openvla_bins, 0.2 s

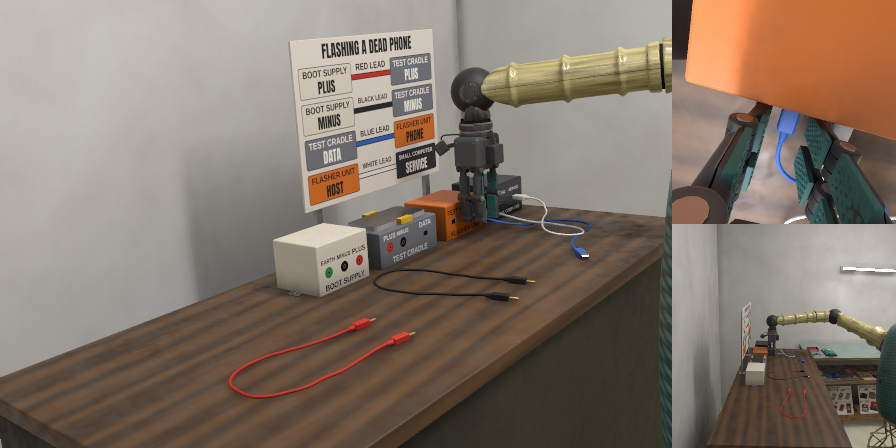R 278 -26 1490, 9 97 23, 67 -23 71, 32. Base. Camera 400, -8 -97 -24

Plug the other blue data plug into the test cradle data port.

130 117 123 130 126 127 73 128 128 128
